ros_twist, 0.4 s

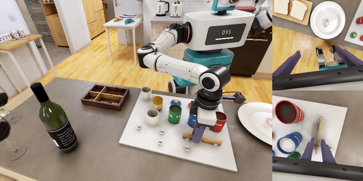R 555 -312 956, 0 0 -100, 91 -42 0, 25. L 421 131 1204, 0 0 -100, 0 -100 0, 128. Base. Camera 866 -566 1445, -79 9 -60, 14 99 -5

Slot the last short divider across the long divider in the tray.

right_twist: {linear: {x: 0.000, y: 0.000, z: -0.004}, angular: {x: 0.00, y: 0.00, z: 0.00}}
right_gripper: {position: 0.000}
left_twist: {linear: {x: 0.000, y: 0.000, z: 0.000}, angular: {x: 0.00, y: 0.00, z: 0.00}}
left_gripper: {position: 0.128}
cmd_vel: {linear: {x: 0.000, y: 0.000}, angular: {z: 0.000}}
